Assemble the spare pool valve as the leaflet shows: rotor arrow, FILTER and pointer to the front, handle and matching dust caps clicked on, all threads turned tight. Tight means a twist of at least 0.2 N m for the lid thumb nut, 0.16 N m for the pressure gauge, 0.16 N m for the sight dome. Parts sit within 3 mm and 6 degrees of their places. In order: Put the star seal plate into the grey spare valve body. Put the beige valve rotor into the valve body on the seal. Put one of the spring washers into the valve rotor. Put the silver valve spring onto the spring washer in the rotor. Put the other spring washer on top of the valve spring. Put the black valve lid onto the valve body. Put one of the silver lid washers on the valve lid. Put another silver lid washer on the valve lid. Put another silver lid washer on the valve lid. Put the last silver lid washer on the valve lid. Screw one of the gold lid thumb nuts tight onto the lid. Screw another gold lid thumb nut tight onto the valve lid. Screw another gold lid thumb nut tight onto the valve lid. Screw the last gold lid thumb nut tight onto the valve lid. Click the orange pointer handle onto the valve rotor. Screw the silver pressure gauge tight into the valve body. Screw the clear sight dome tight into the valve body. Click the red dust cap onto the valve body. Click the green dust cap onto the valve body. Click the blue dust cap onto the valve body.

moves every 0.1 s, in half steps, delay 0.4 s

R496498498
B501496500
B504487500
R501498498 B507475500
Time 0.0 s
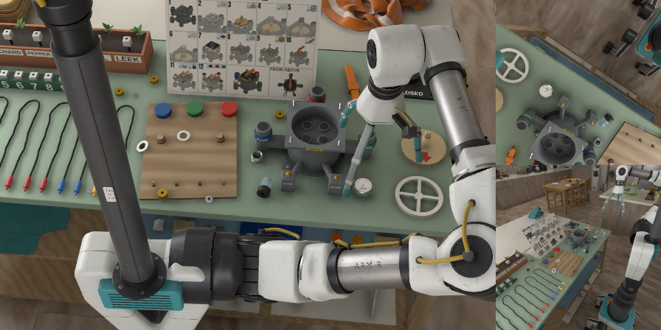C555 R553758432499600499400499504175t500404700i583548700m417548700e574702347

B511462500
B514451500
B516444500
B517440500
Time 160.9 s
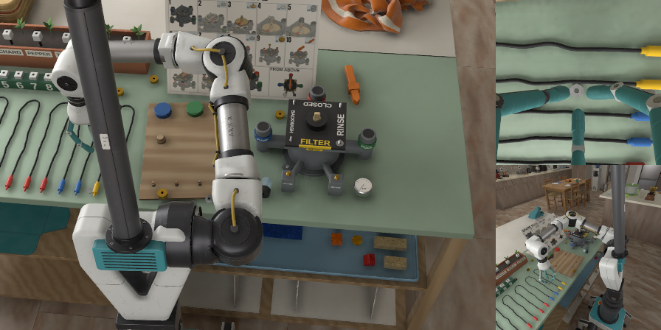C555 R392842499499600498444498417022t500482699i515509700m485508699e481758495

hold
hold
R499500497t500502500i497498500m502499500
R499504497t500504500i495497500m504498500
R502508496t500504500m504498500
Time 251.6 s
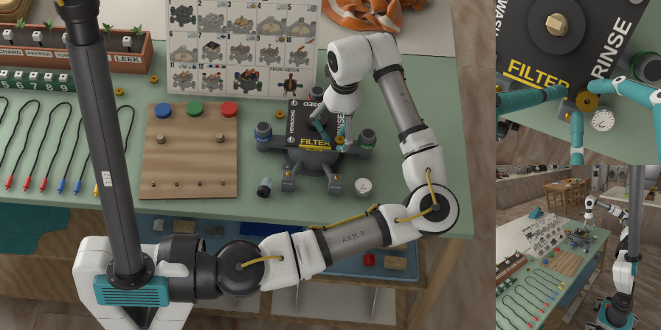C555 R548816485500600500598500479032t500479699i525508700m482509699e581774408

R497498534t500504499
R472498502t500505499
R447496485t500501500
R440496482m499498500
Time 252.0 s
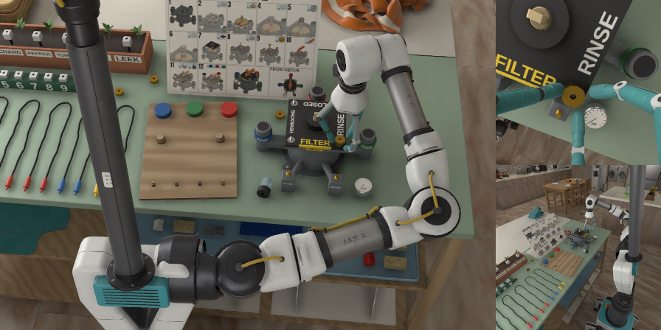C555 R551817490500600499598500479029t500478700i517511699m482510699e580774411

R468496480m498494499
R502496472m502490498
R533496460m502496499
R540498455m500499500
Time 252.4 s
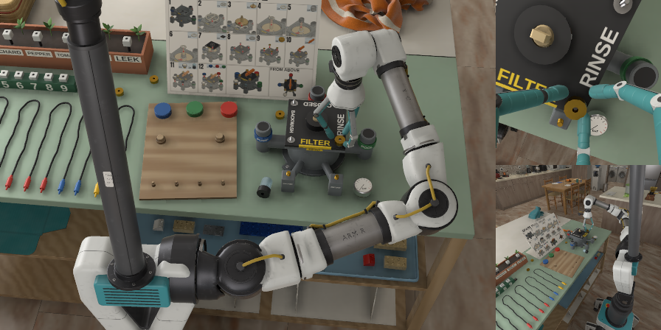C555 R546817489500600500598500479032t500480699i517511699m480518701e579773413

R530498484
R516498517i491503499m500501501
R508496544e492486530
R504498546t500501500i500499500
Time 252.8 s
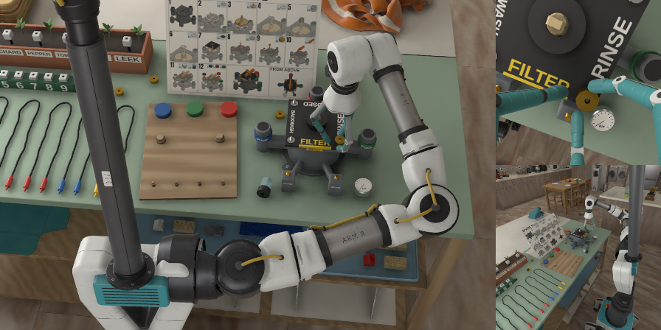C555 R548816484500600500598500479031t500480699i523510700m482509699e581775408

R496498522i501499500
R484498492t500503499
R480496481t500503499
R485496486t500501500
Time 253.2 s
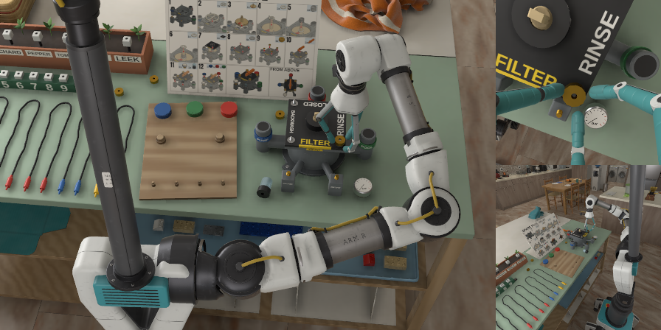C555 R550816489500600500598500480029t500477700i517511699m482510700e580774410

hold
Rt500499500
hold
hold
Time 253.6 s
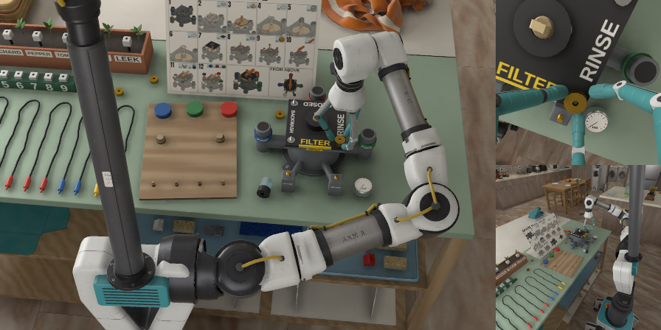C555 R548816488500600500598500479028t500480699i518510699m482510700e580773410

R498496499500494500500
R498496499500490500500
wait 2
R497498496
hold
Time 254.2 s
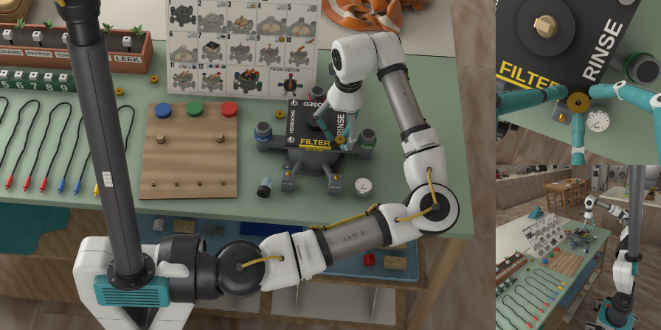C555 R548816488500600500598500481028t500480699i518510699m482510700e580773410

hold
hold
Rt500504500i496498500m505497499
R498496499
Rt500504500i496497500m505497500
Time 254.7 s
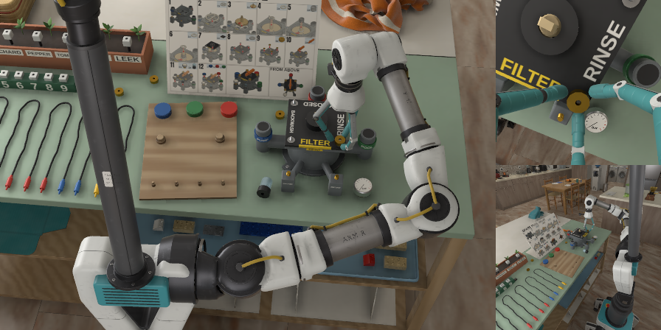C555 R548816488500600500599500484028t500480699i518510699m482510700e580774410

Rt500499500i500499500m501500500
Rt500510497i488493496m513493495
Rt500520492i476486489m526486488
Rt500528489i467481483m535480482
Rt500519493i477487489m526485488
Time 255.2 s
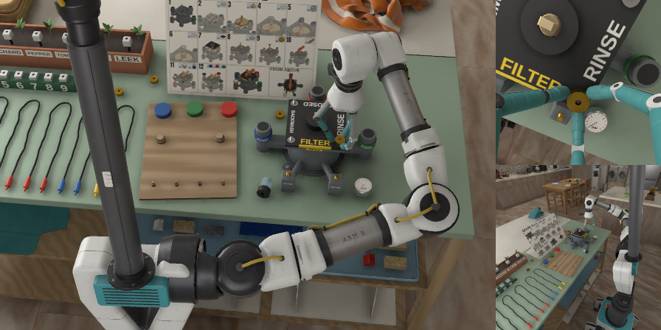C555 R548816488500600500599500484021t500483699i514508699m484509700e580773410

Ri477487490m527485488
Rt500521492i473486487m531483485
Rt500517494i478489490m526486488
hold
R499496497500510500500m526486489
R499496497500532500500
R499496497502552501500
R499496497502566501500
R498496499502570501500i476491490m524484488
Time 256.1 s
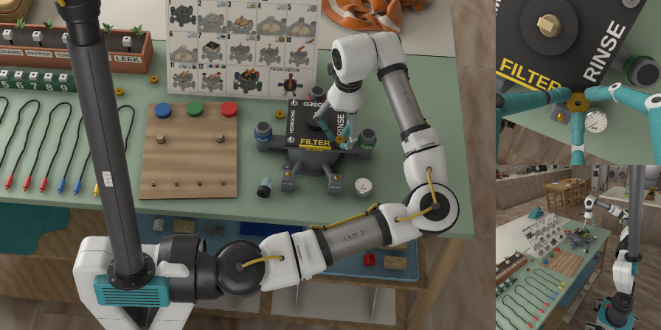C555 R548817488500600500598500483019t500485698i513507699m485508699e580773410

R498496499500570500500i475493490m523482488
R498496499500570500500
R496496498500570500500t500518494i473493489m524480488
R496496498500570500500i472494489
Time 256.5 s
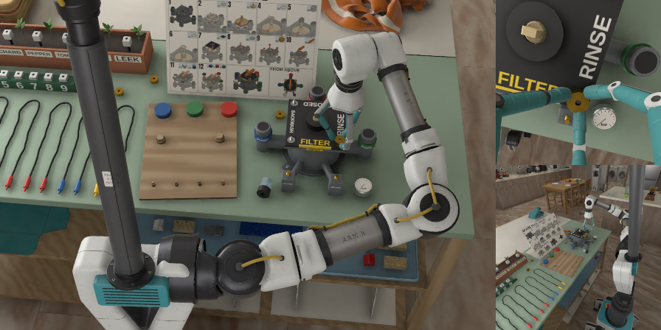C555 R548817488499600500590501457018t500485698i514505699m487510699e580774410

R496496498500570500500t500520492i469492487m527477485e502496496
R496496498500570500500t500523491i465491485m530475483
R496496498500570500500t500524491i463490484m531474482
R496496498500570500500t500523491i463491484m531473482
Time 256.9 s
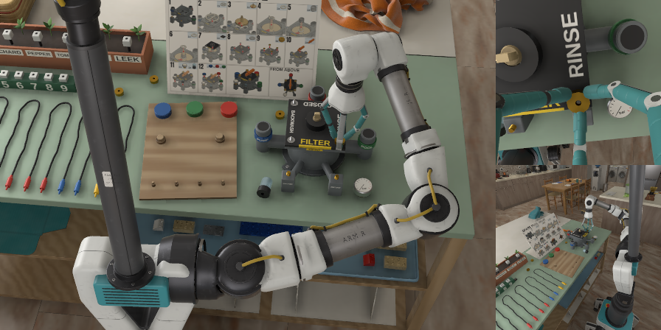C555 R548817488500600500562500422018t500485698i514505699m487510699e580774410

R496496498500570500500m530472482
R496496498500564500500i462493483m529471482
R496496498500550500500
R496496498500536500500i461495483m527469482
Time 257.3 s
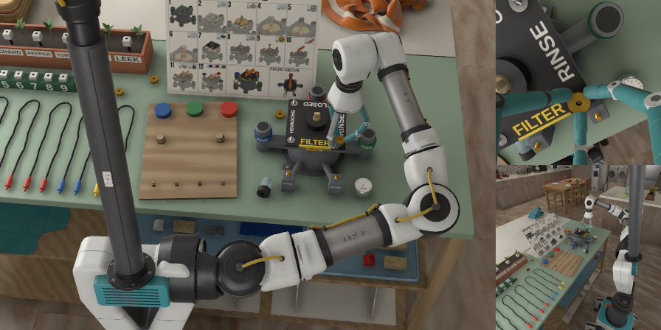C555 R548817488500600500527500404018t500486698i514505699m488511699e580773410

R496496498501526498500
R496496498501524498500t500522492i461497484m527468482
R496496498500500500500
Ri460498484m526466482
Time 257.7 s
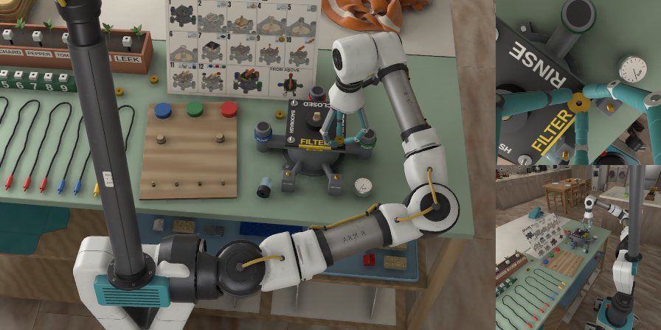C555 R548817488500600500497500400018t500486698i514504699m488512699e580774410

hold
Ri461499484
hold
Rt500521492i463496484m528469482
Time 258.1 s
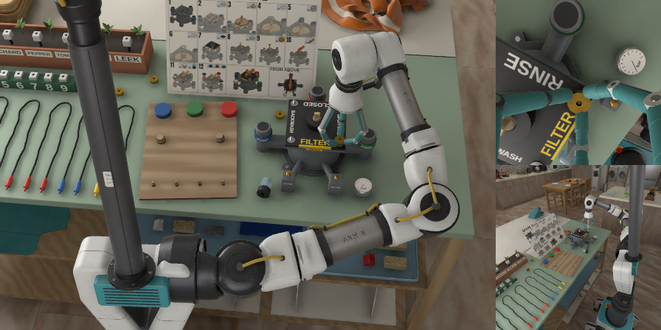C555 R548817488500600500490500400018t500486698i514504699m487511699e580774410

R496496498t500510497i483496495m514486494
Rt500499500i500500501m500500501
R496494498i501501500m499500500
R496494498t500499500m498500500
R496492498t500499500i500502499m498500499
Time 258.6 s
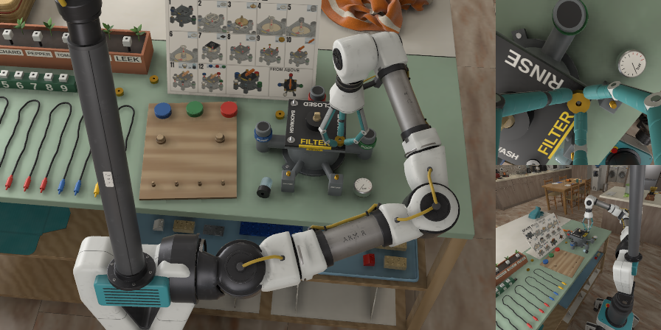C555 R548817488500600499493499400018t500486698i514505699m487511699e580774410

R496490498t500497500i501502500m497501500
R496476498t500493501i505506500m495501500
R496458498i505507500m495500500
R488444507500488500500i503505500
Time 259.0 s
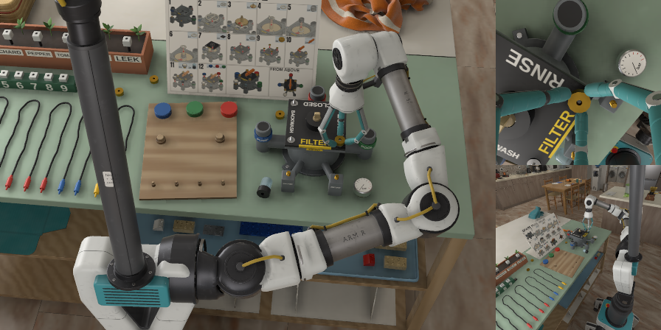C555 R548816488500600499493499400023t500484698i517506699m485513700e580774411

R476438517500470500500i501501500
R457442537500448500500t500499500m499499500
R437450556501428498500
R421464571501414498500e460456578
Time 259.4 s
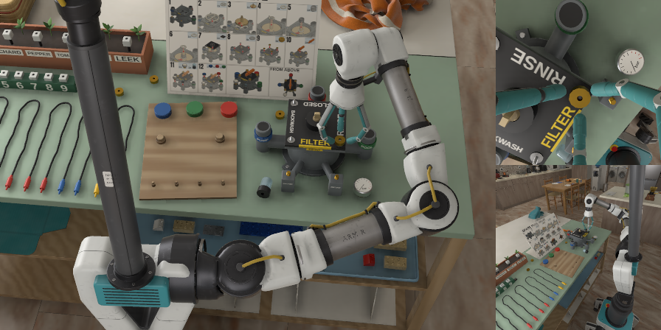C555 R547810488500600500496500400035t500477699i522513699m480513699e579772412

R411478581501406498500i499500500e453452584
R412490580503408499500e451460578
R417502575502412501500e452480577
R429514563502426501500e460496563
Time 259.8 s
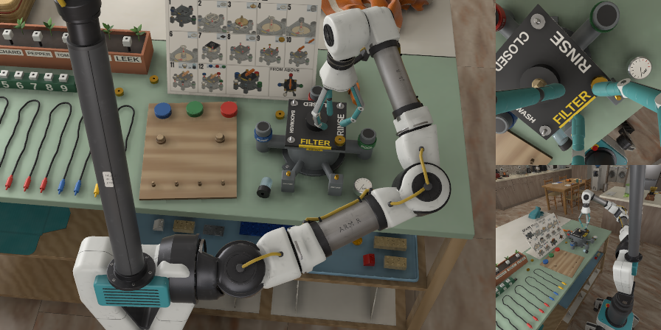C555 R540803496500600500529500404036t500476699i522512699m479512699e574767423

R445524549502440501500e469504550
R463524531502460501500e482504527
Re494508513
hold
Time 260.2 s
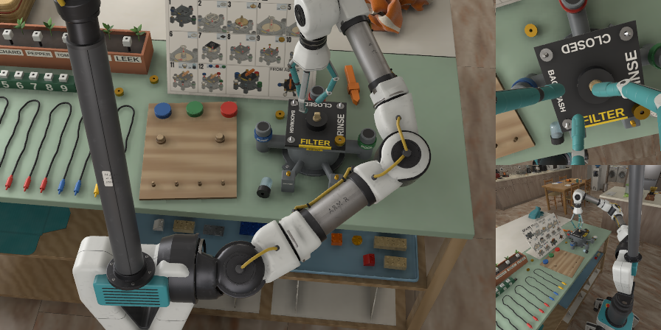C555 R525803510500600500575500434036t500476699i521512699m479512699e566761436

hold
hold
hold
hold
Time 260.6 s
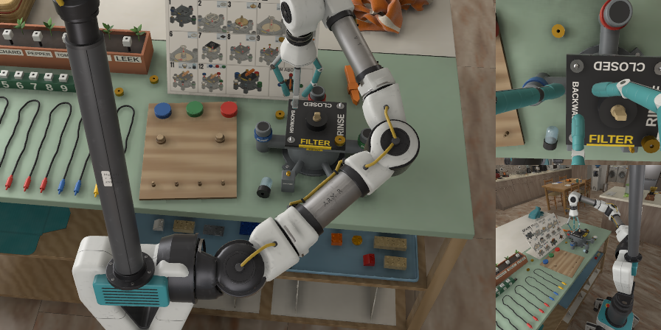C555 R522807513499600500583500444036t500476699i521512699m479512699e564762440

hold
hold
R499498497
hold
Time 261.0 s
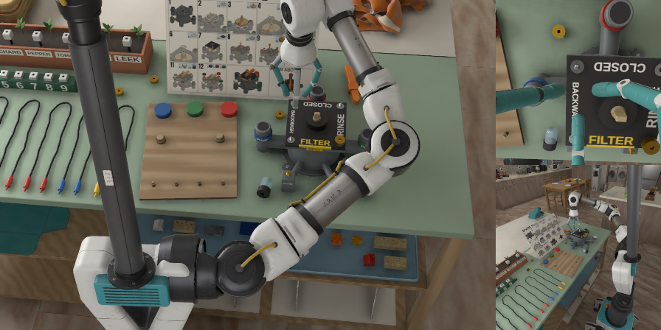C555 R522806513499600500583501444036t500476699i521512699m479512699e564762439

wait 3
B505502500
B517508500
B531515500
R491500505 B540520500
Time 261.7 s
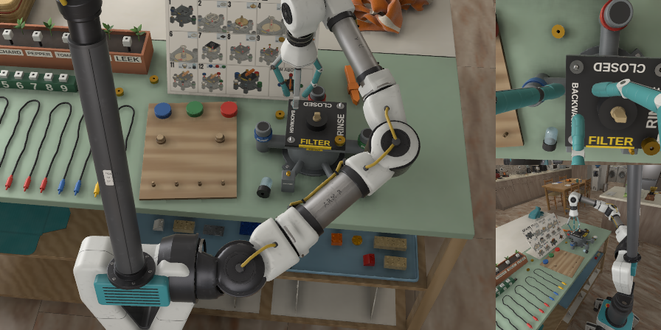C555 R522806513499600500583501444036t500476699i521512699m479512699e564762439

B541521500
B533516501
B518508501
hold
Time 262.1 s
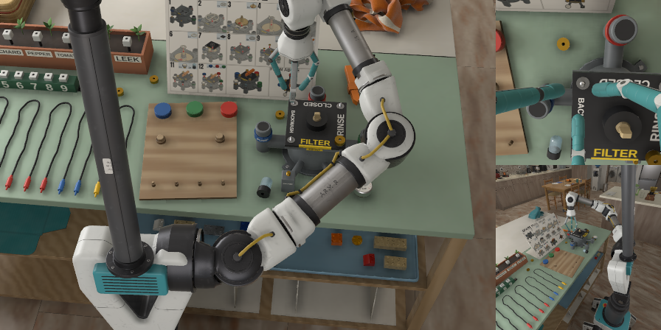C555 R517807524499600500583501444036t500476699i521512699m479512699e559762451

hold
hold
hold
hold
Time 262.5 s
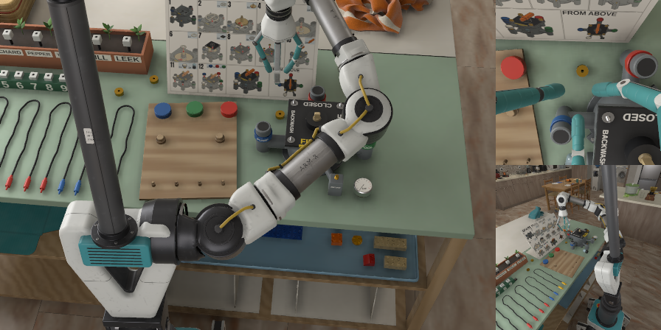C555 R512806534500600500583500444036t500476699i521512699m479512699e555762459

R493494497501500498500
R495496497
hold
hold
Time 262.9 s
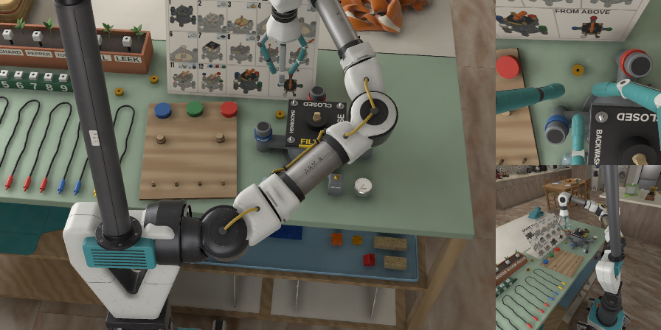C555 R513807533499600500583501444036t500476699i521512699m479512699e555762459

hold
R499518497
R499540497
R499572497
R499590497
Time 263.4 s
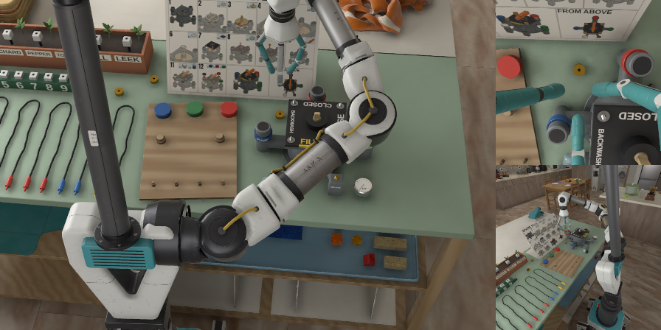C555 R513807533500600500583500444036t500476699i521512699m479512699e555762459

R499602497
R499604497500500500500
R501596498
R499586497e510530494
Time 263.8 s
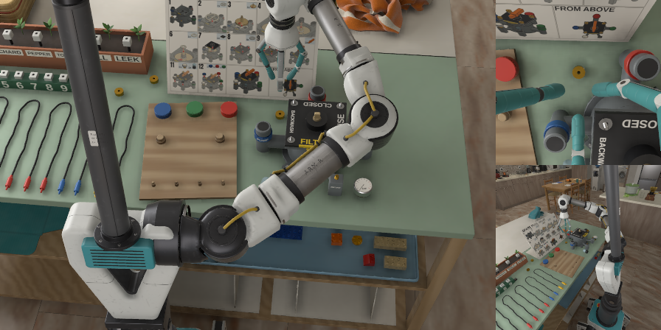C555 R513818533500600500583500444036t500476699i521512699m479512699e557766458

R499568497
R499552497
R499530497
hold
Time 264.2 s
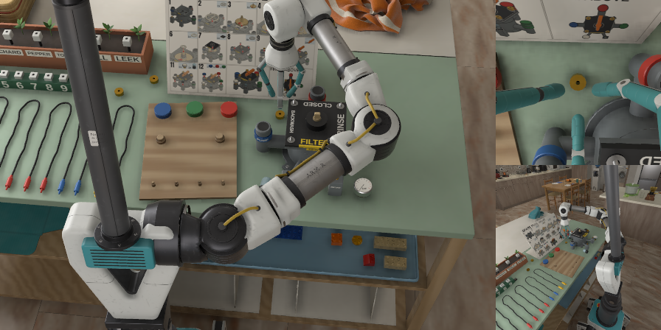C555 R513833533500600500583500444036t500476699i521512699m479512699e559773457

hold
hold
hold
hold
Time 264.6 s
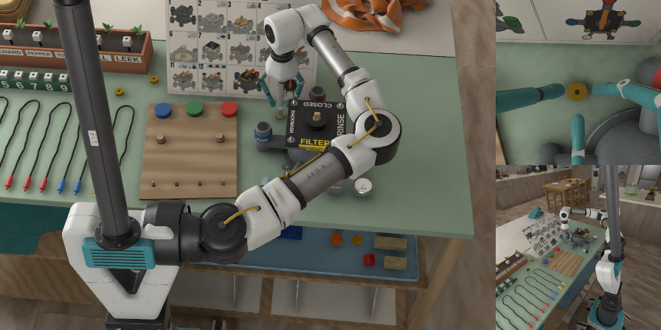C555 R514840533500600500583500444036t500476699i521512699m479512699e560774457

hold
hold
R496496498
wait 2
R497506501
R496518503
R496530503
R497534501
R496524498
hold
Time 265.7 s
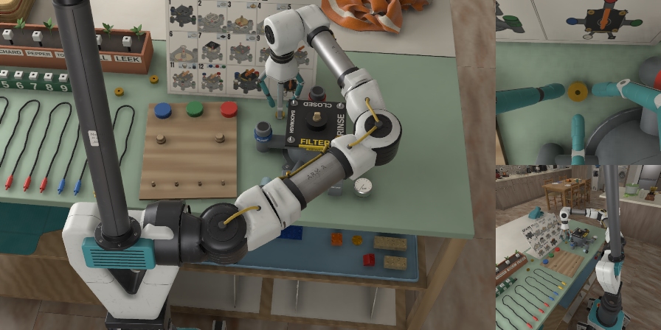C555 R513840533500600500583500444036t500476699i521512699m479512699e560775457

hold
hold
R499496497
hold
